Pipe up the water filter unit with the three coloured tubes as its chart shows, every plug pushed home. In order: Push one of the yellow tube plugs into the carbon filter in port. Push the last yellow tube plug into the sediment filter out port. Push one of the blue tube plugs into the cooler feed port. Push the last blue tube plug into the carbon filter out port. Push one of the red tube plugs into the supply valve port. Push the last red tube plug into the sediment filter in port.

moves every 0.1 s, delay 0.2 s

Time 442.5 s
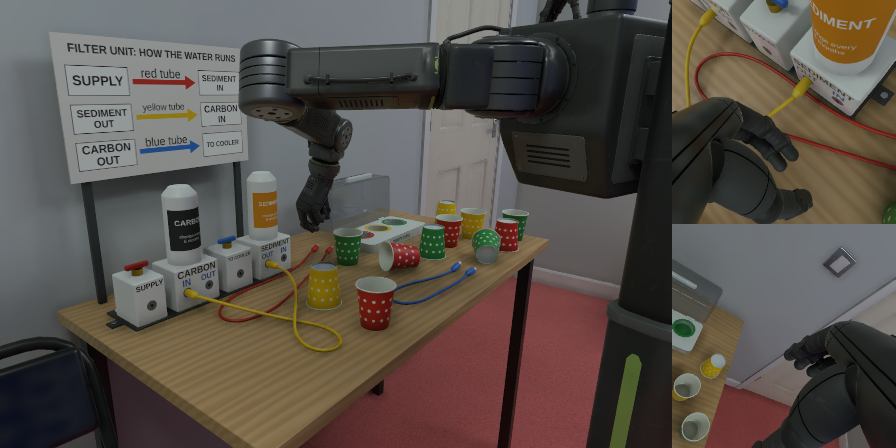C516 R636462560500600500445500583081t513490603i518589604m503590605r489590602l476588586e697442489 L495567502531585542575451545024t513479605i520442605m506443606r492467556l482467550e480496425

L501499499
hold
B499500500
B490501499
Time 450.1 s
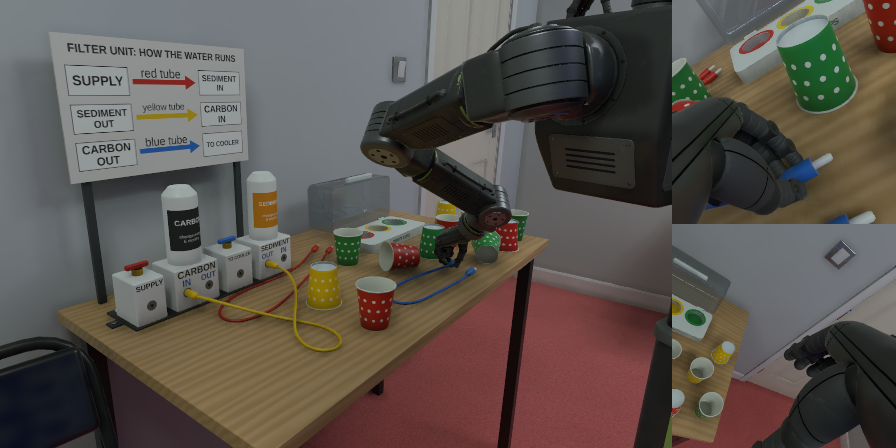C516 R646462545500600500446500584081t513490603i518589604m503590605r489590602l476588586e705443473 L569595517510598518578504438009t512471605i520450606m505450605r492466549l482466544e525516464

L467443491494495499500t504475490i497513495m500511495r499499499e479431496
L464441490496494497500e476432487
L464441490497493496500e477436481
L464441490497493496500t503476490r500499499e481432476
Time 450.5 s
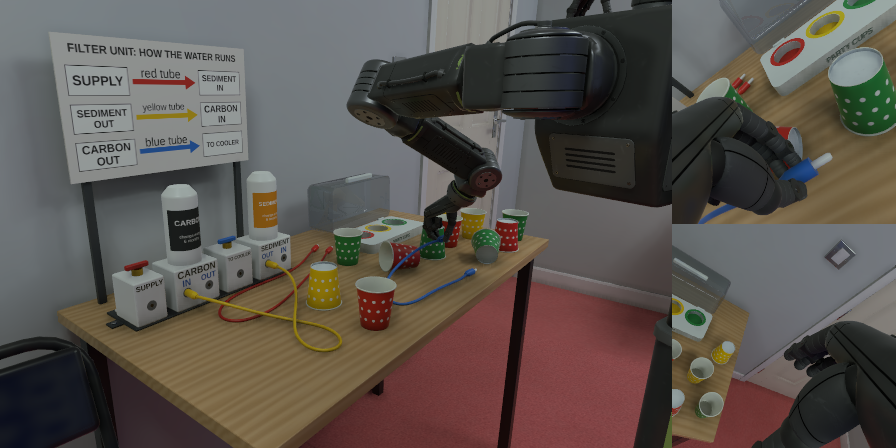C516 R646462545500600500446500584081t513490603i518589604m503590605r489590602l476588586e706442473 L560578514510599511581498441009t512471605i519450606m506450605r492465548l482465543e518497463

L463441490498493497500e484434472
L463440490498494497500e484441467
L463441490498494496500e481453461
L463441490497494496500
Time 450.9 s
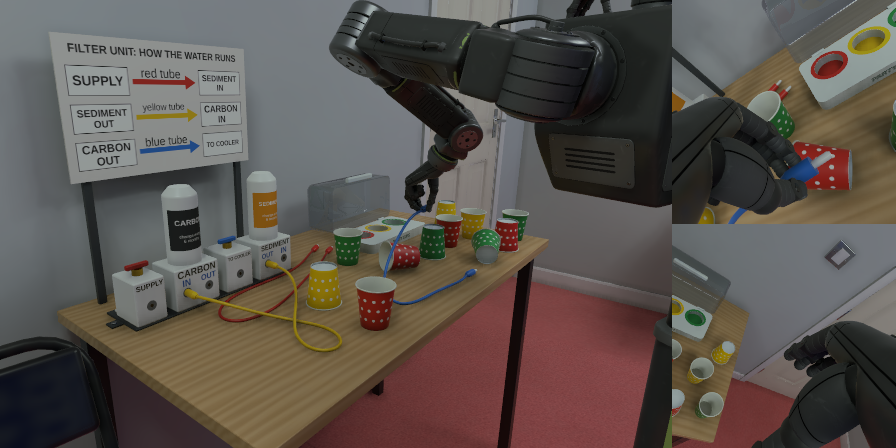C516 R646462545500600500446500584081t513490603i518589604m503590605r489590602l476588586e706443473 L548559511513599510585494448009t513471605i519450606m506450606r492465547l482465543e512476454

L462442489497493496500
L461444486498492495500e486466456
L459448483498490494500e487469454
L456453479499488493500e486477451
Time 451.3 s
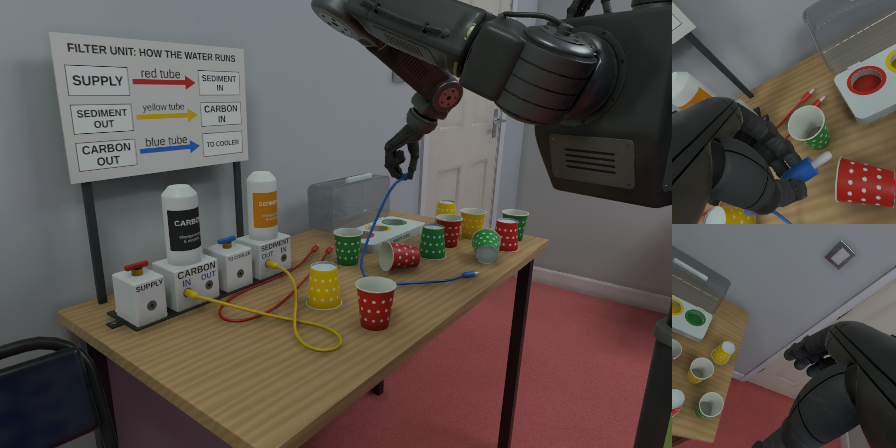C516 R646462545500600500446500584081t513490603i518589604m503590605r489590602l476588586e705443473 L536540508517598508588488455009t512471605i519450606m506450606r492464547l482465543e505464440

L453457476499486491500e482489449
L450461472499485490500e481497447
L448464470499484489500e483501448
L447466468499483489500e489497449
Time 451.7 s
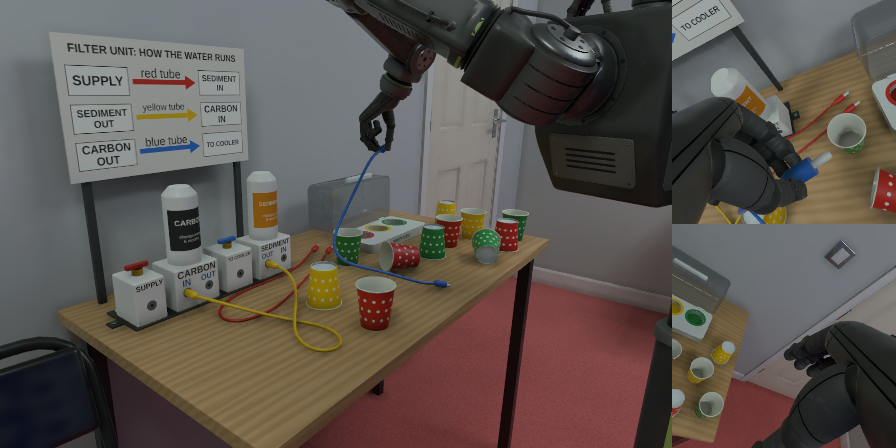C516 R646462545500600500446500584081t513490603i518589604m503590605r489590602l476588586e706443473 L522525501525596511592480468009t512471605i519450606m506450606r492464547l482465543e500459423

L448467468499482489500e492499453
L449468468499482489500e493502458
L451473469499482489500e493507463
L454483472500483490500
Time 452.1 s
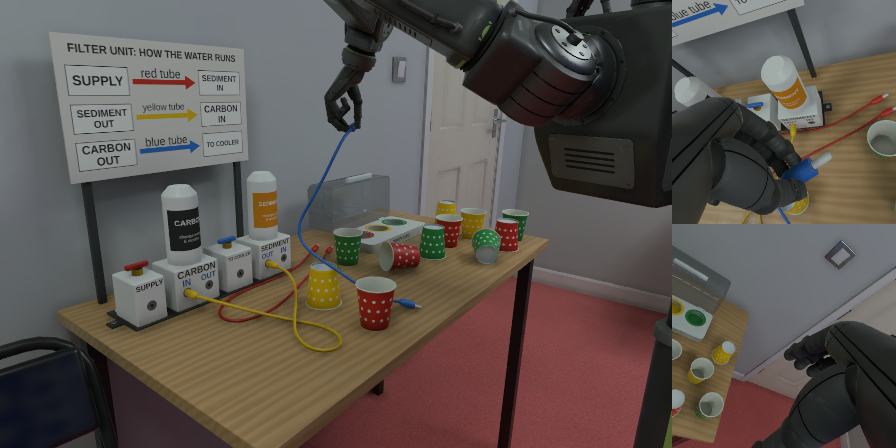C516 R646462545500600500446500584081t513490603i518589604m503590605r489590602l476588586e705443473 L505515491535592516593467486009t512471605i519450606m506449606r492464547l482465543e496459406

L459497476500483491500
L465514481501483493500
L472529485501483495500
L477542489502483496500t503480492i499512496m499510495r500499500
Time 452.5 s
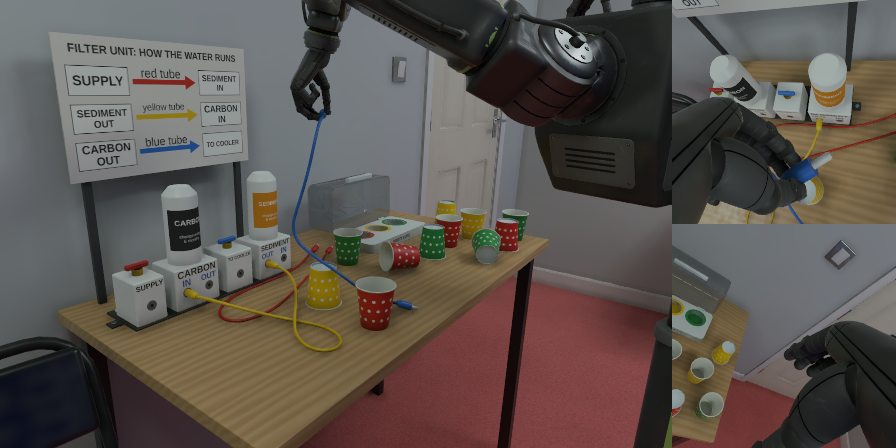C516 R646462545500600500446500584081t513490603i518589604m503590605r489590602l476588586e705443473 L491512483541588524590457503009t512471605i519450606m506449606r492464547l482465543e494463397

L480550491502484496500t503483494i499510496m499509496
L482554492503484496500t503482493
L483556492503484497500i498510496
L483556492503483497500t504479492i498511496m499510495e492528497
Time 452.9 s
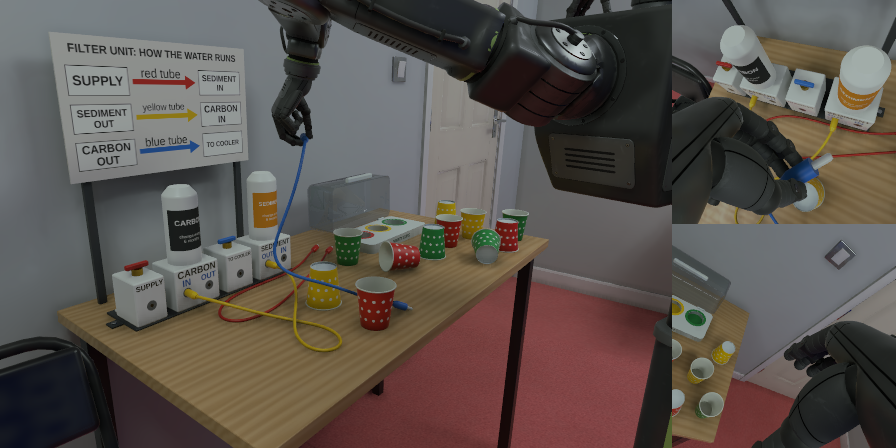C516 R646462545500600500446500584081t513490603i518589604m503590605r489590602l476588586e705443473 L484526481540585534586452519009t512471605i520450606m505449606r492464547l482465543e491471395

L484556492503483497500t504477490i498512495m499511494e492531498
L483556492503484497500t504476490i498513495m499512494e492537498
L483556492503484497500e493537500
L483556492503484497500e495534500
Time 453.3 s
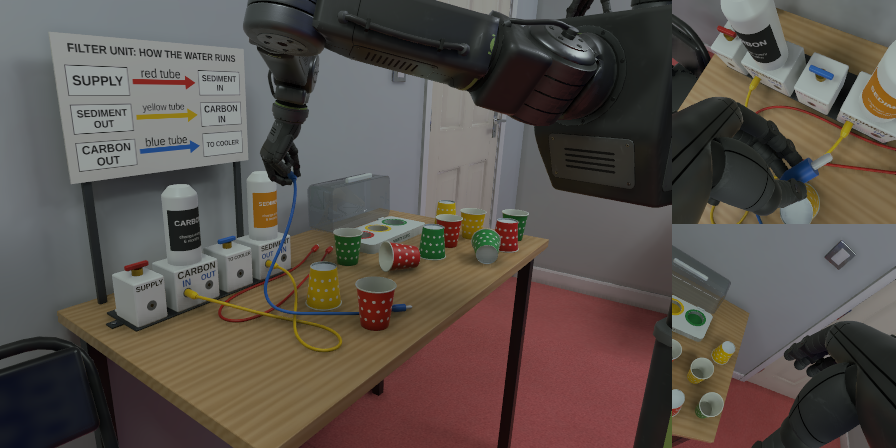C516 R646462545500600500446500584081t513490603i518589604m503590605r489590602l476588586e706443473 L478545479536582543579448533008t512471605i521450605m505450605r492464547l482465543e488480394

L483556492503483497500e497528503
L484556493503483497500
L484556493503483497500
L484555494503484497500
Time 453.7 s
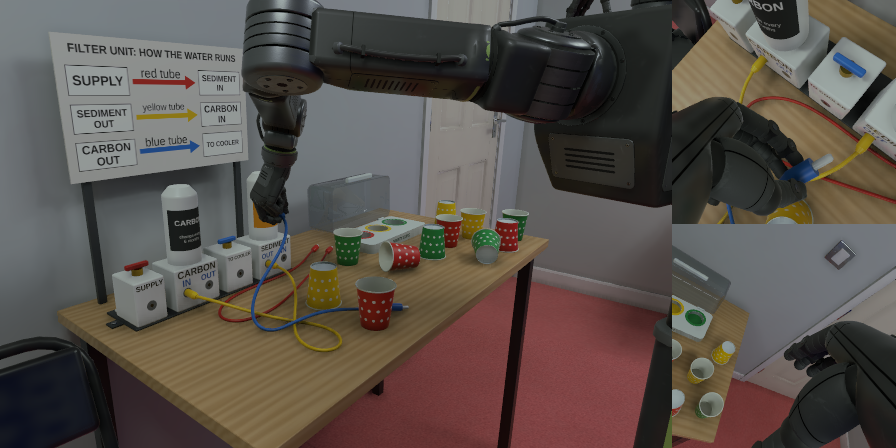C516 R646462545500600500446500584081t513490603i518589604m503590605r489590602l476588586e705443473 L472564477531580552570444545008t512471605i521450605m505450605r492464547l482465543e487490394

Re499499501 L484554494503485497500e499526511
L484551496503486498500e500525514
L485547497502488498500
L486541500502491499500
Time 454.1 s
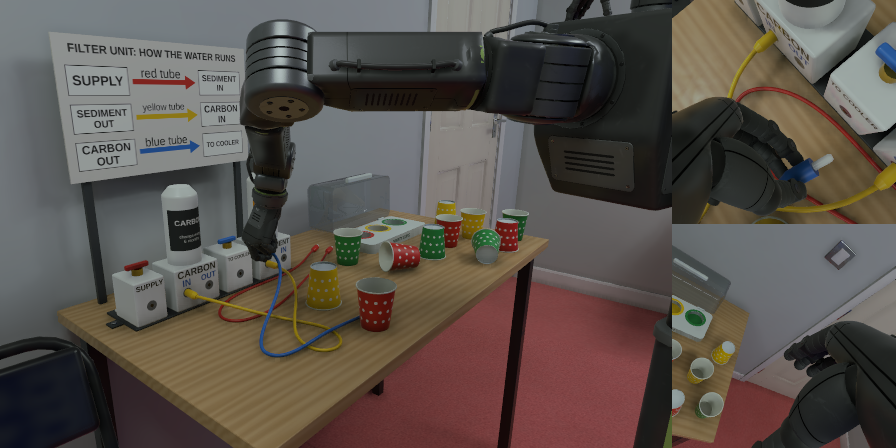C516 R646462545500600500446500584081t513490603i518589604m503590605r489590602l476588586e705443473 L467582476524577559559440554008t512471605i521450605m505450605r492464547l482465543e486498398

L488535503501494499500
L492523503501496500500
hold
hold
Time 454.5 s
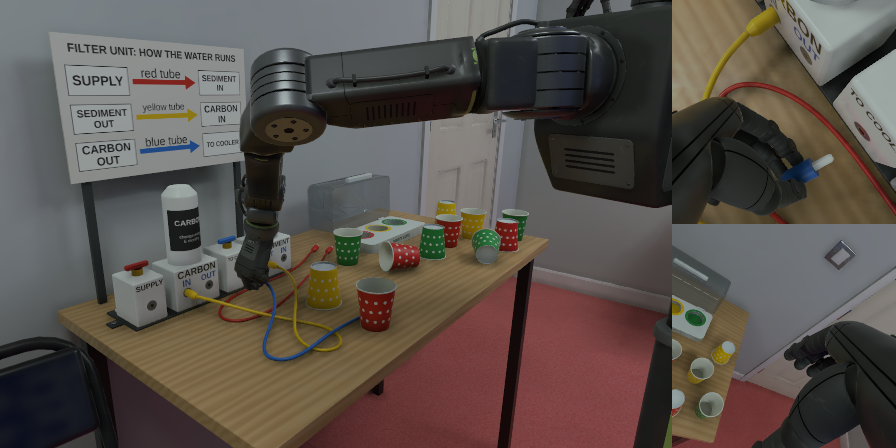C516 R646462545500600500446500584081t513490603i518589604m503590605r489590602l476588586e705443473 L462594476520576562553438558008t512471605i521450605m505450605r492464547l482465543e487504404

Lt502482493i497508497m500508496
hold
hold
L497499502498499498500
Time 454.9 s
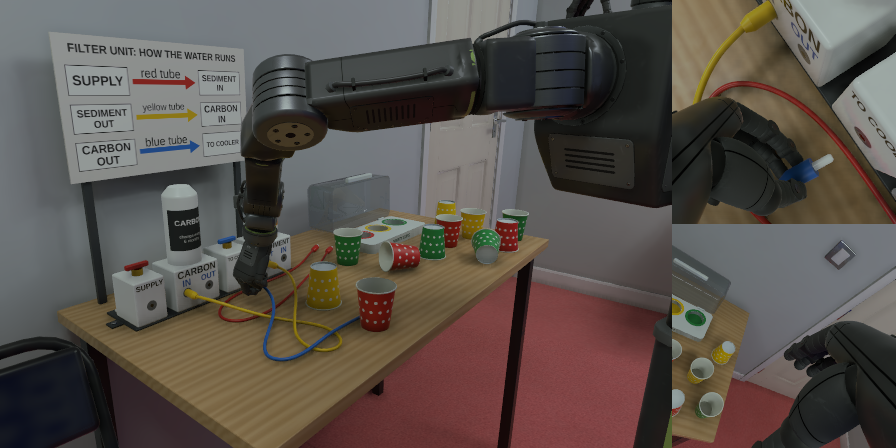C516 R646462545500600500446500584081t513490603i518589604m503590605r489590602l476588586e705443473 L462595476519575563553438558009t512471605i520450605m505450605r492464547l482465543e487505404

L494498505496498495500
L492497507494498493500
L492496509493498492500
L491496508493498492500
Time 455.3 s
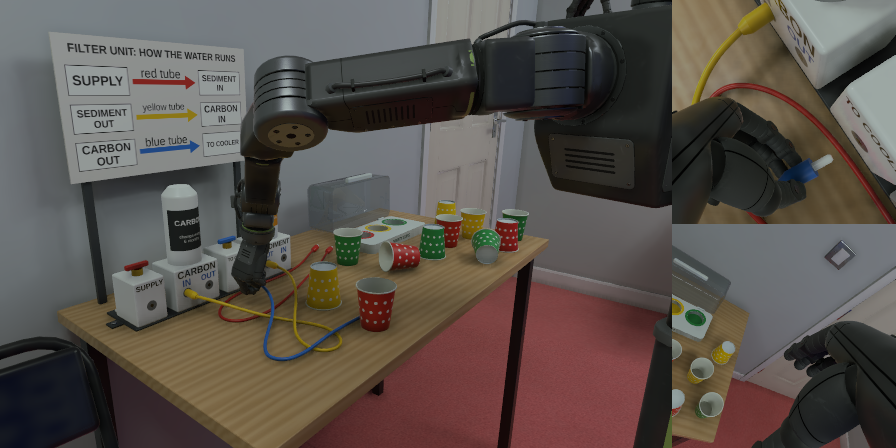C516 R646462545500600500446500584081t513490603i518589604m503590605r489590602l476588586e705443473 L460595478522577560549438561009t511471605i520450605m505449605r492464547l482465543e487506407

L492496509494497492500
L494497507496498494500t503481493i499509497m500509496
L495498505t503482493
L496498503
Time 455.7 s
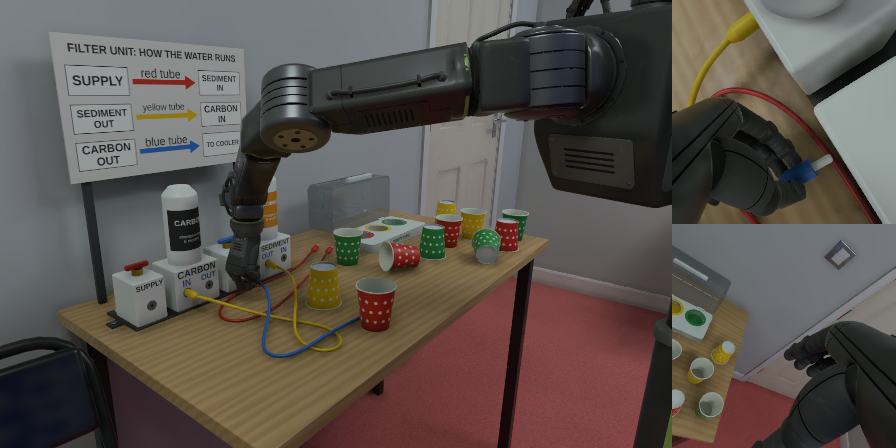C516 R646462545500600500446500584081t513490603i518589604m503590605r489590602l476588586e705443473 L458594480527579555542438567009t511471605i520450605m505449605r492464547l482465543e488508415

L496499503
hold
hold
L500499500t503481493
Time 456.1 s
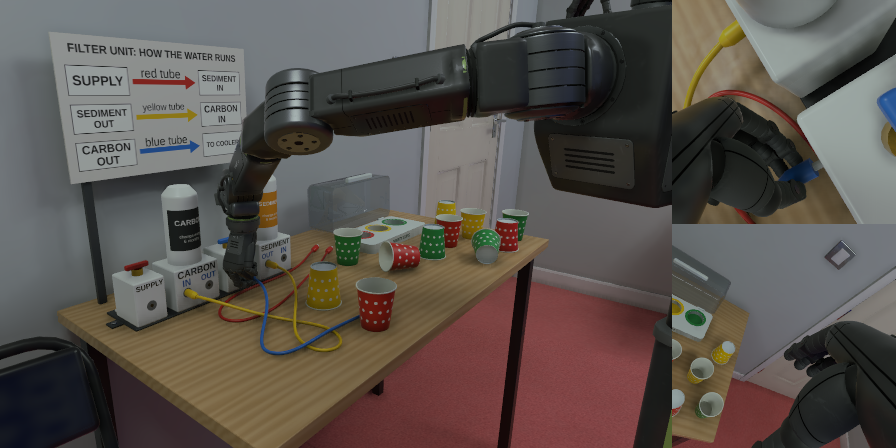C516 R646462545500600500446500584081t513490603i518589604m503590605r489590602l476588586e705443473 L456594481528579555541438567009t512471605i520450606m505450605r492464547l482465543e489508417

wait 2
L500499500
L498499502
L497499503
L496499504t503480493i498510497m499510496
L496498505t504478491i498511496m499511495
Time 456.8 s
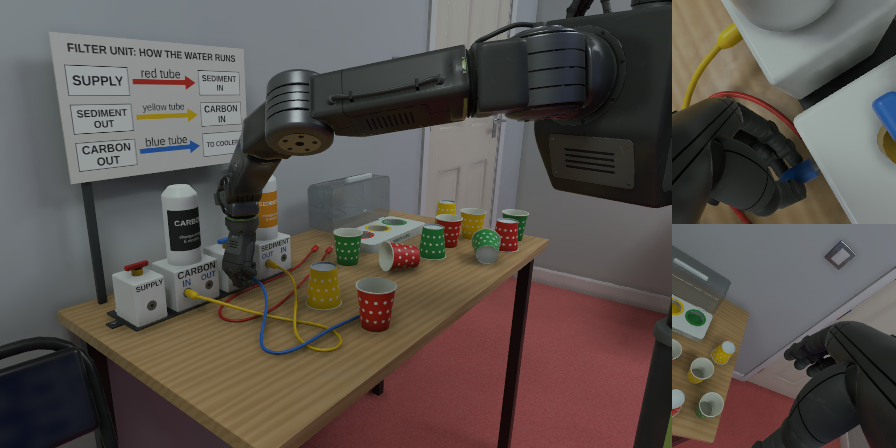C516 R646462545500600500446500584081t513490603i518589604m503590605r489590602l476588586e705443473 L456594482528579555541438567009t511471605i520450606m505449605r492464547l482465543e489509418

L495498505t505476490i498512496m499512495
L496499505
L496498505i497512495
L500499499
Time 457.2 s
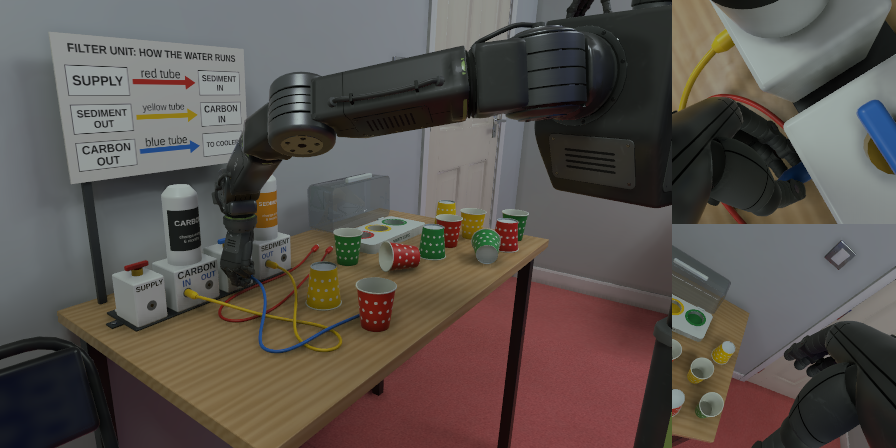C516 R646462545500600500446500584081t513490603i518589604m503590605r489590602l476588586e705443473 L454594483528579555541439567008t511471605i521450606m504449605r492464547l482465543e490510419

L501499499
hold
L501500500500500500500
hold
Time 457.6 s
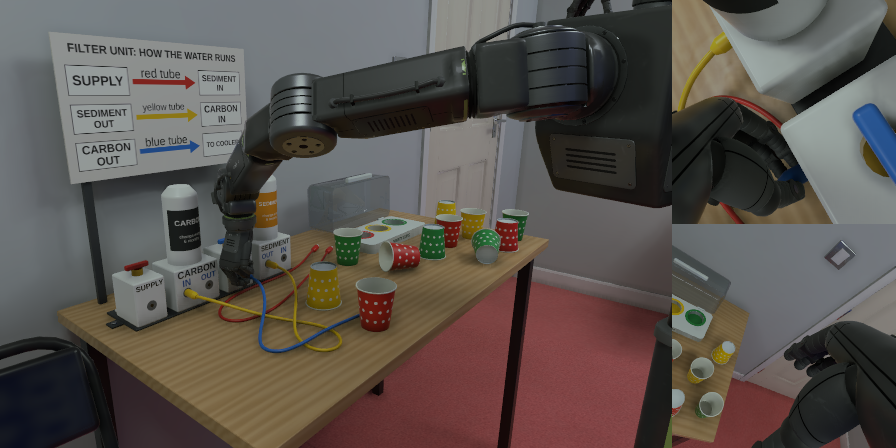C516 R646462545500600500446500584081t513490603i518589604m503590605r489590602l476588586e705443473 L454594483528579555541439567008t511471605i520450606m504449606r492464547l482465543e490510419

hold
L499499501
L498498503t506467483i497518492m500517491
L496498504t508462477i497521490m500520489
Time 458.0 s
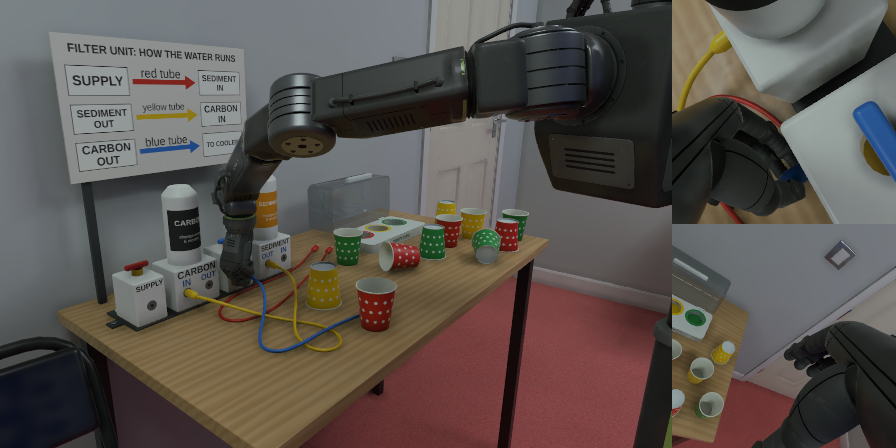C516 R646462545500600500446500584081t513490603i518589604m503590605r489590602l476588586e705443473 L454594483528579555541439567008t511471605i520450606m504449606r492464547l482465543e490510419

L495498506t508461477i497521490
L495497506i499522490m499521488
L494497507
L494496507
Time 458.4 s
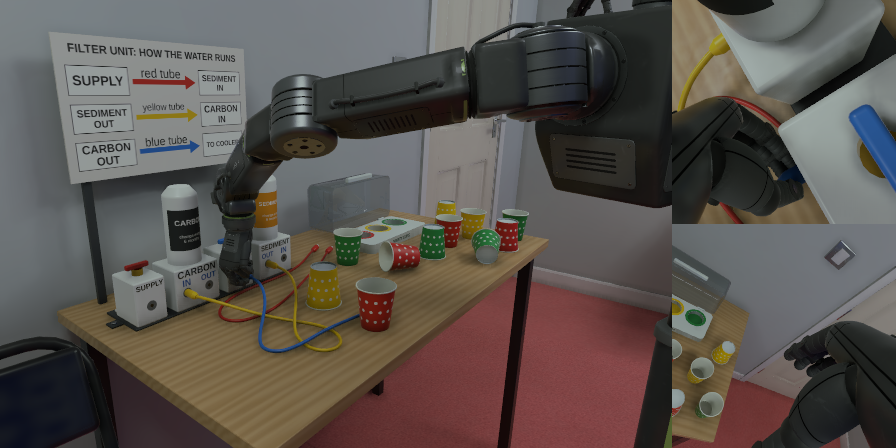C516 R646462544500600500446500584081t513490603i518589604m503590605r489590602l476588586e705443473 L454594483528579554541439568007t510470604i519450605m504449606r492464547l482465543e491510421

L496497506
L498497506
L498498506
L498499506
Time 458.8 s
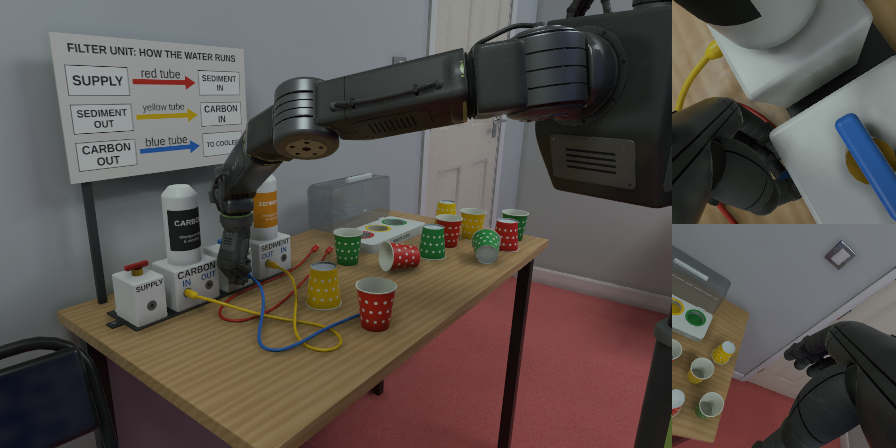C516 R646462545500600500446500584081t513490603i518589604m503590605r489590602l476588586e705443473 L453593484529579554540439568007t509469604i518449606m503449606r492464547l482465543e491511422

L497500506
L496500505
hold
L496499505
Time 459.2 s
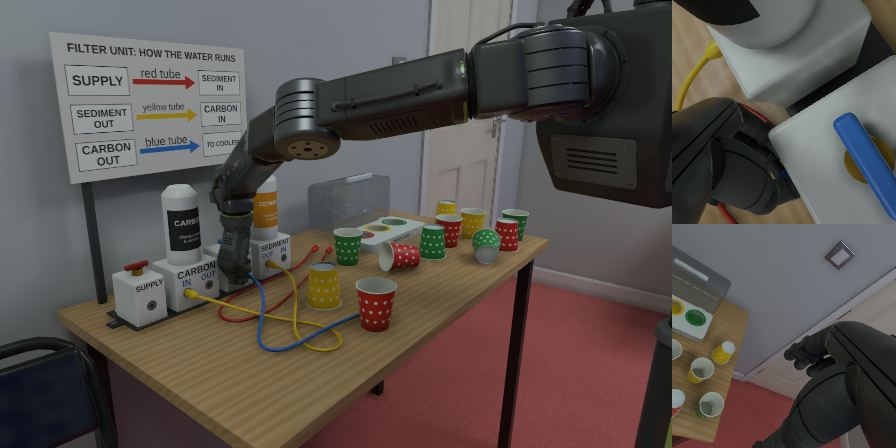C516 R646462544500600500446500584081t513490603i518589604m503590605r489590602l476588586e705443473 L453593484528579554540439568007t508469604i518449606m503448606r492464547l482465543e491511423

L497498505
hold
hold
hold
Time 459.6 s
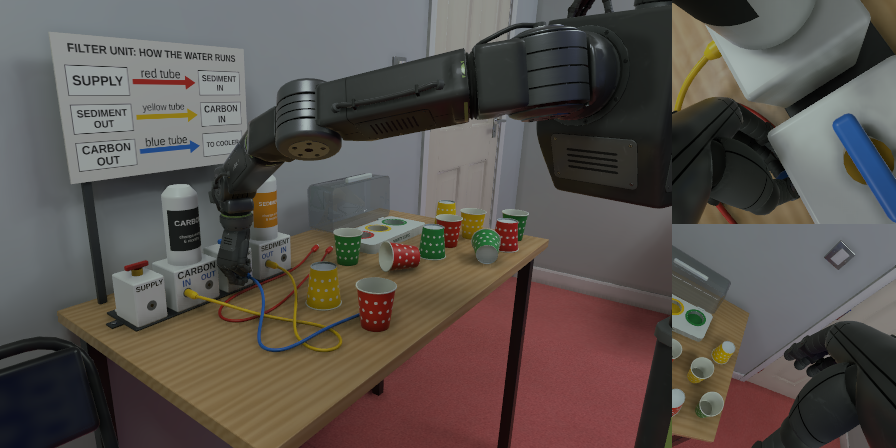C516 R646462544500600500446500584081t513490603i518589604m503590605r489590602l476588586e705443473 L453593484529579554541439568007t508469604i518449606m503448606r492464547l482465543e491511423

hold
L499499503
L501499501
L502500499
L503500498
L503500498t509462476i498522489m501521488
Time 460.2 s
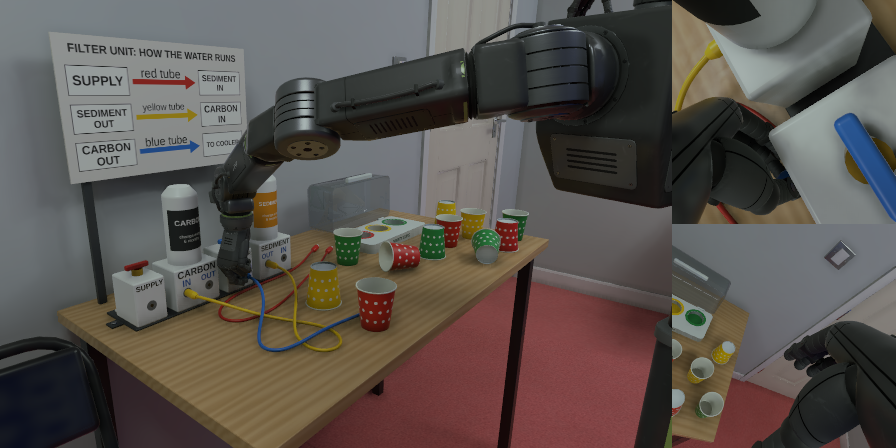C516 R646462545500600500446500584081t513490603i518589604m503590605r489590602l476588586e705443473 L453593484528579554541439568007t509469604i518449606m503448606r492464547l482465543e491511422

L504500497
hold
hold
hold
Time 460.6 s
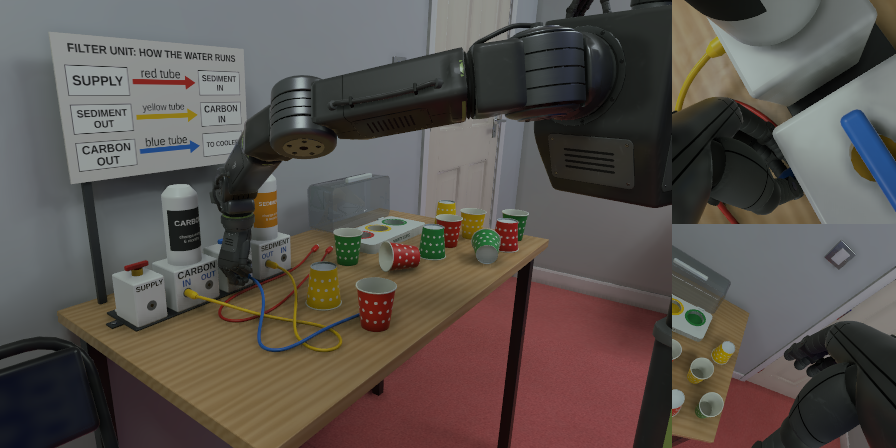C516 R645462545500600500446500584081t513490603i518589604m503590605r489590602l476588586e705443473 L454593484528579555541438567007t511469604i519449606m505449606r492464547l482465543e490510420

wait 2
L501500499t502479491i499511496m499511495
L501500500t499500500i500501500m500501500
Lt500501500i500499500m500499500
Lt500501500i499498500m500498500
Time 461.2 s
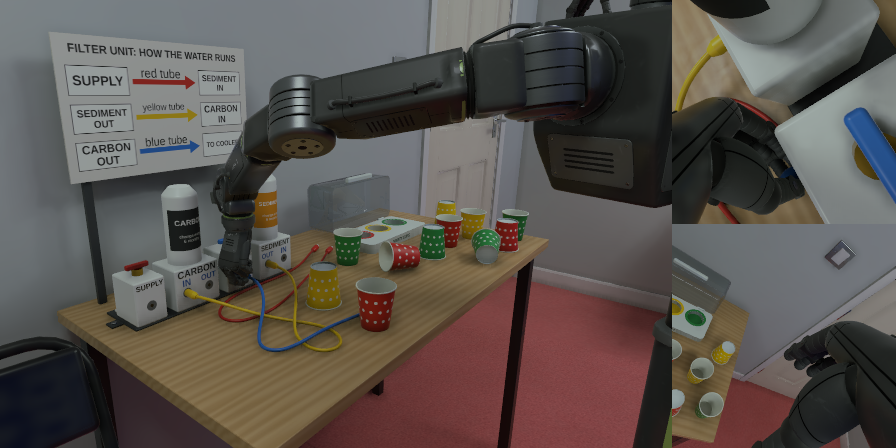C516 R645462545500600500446500584081t513490603i518589604m503590605r489590602l476588586e706443472 L454593484528579555541438567008t511470605i520449606m505449606r492464547l482465543e490510420

Lt500501499i499498499m500498499
Lt500502500i499498500m500498500
Lt501509499i500492499m500493499r500502502l500501501
L500499499t501508500i500494500m500495500r500501503l500502505
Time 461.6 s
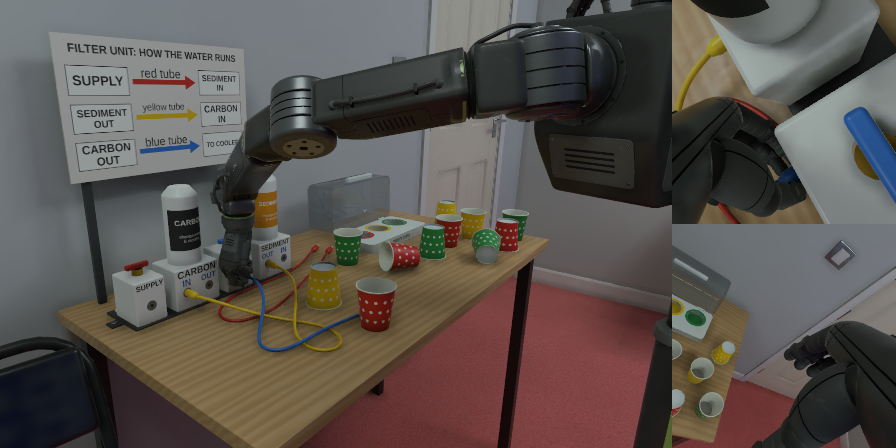C516 R646462545500600500446500584081t513490603i518589604m503590605r489590602l476588586e705443473 L454594484528579555541438567013t511472605i519447606m505446606r492464547l482465543e490510420

Lt501505500i501498500m500498500r500502506l500501504
hold
L502494495499501501500r500500502l500500501
L506485489499504501500r500500502l500500501
